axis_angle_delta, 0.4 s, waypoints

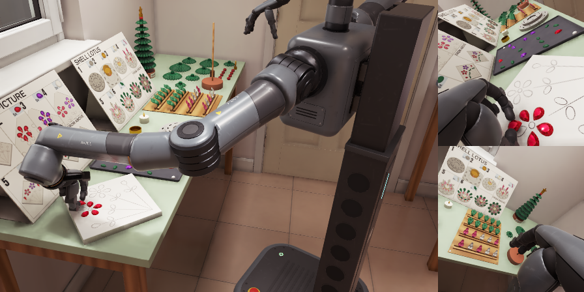R 419 -299 1096, 0 1 -100, 100 0 0, 96, tips 17 -13 122, 29 106 123, 6 107 125, -18 107 121. L 491 541 795, -5 -6 -100, -64 77 -1, 4, tips 17 -31 107, 25 -59 109, 6 -45 65, -13 -42 58. Camera -251 1021 1455, 46 -73 -50, -83 -55 3

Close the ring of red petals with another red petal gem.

right position: 0.0 0.0 0.0; thumb: 0.0 0.0 0.0
left position: 0.0 0.2 -0.5; rotation: 0.11 0.03 0.99 1.4; gripper: 0.0; thumb: 0.1 -0.4 -0.1; index: 0.0 0.4 -0.2; middle: 0.0 0.0 0.0; ring: 0.0 0.1 0.1
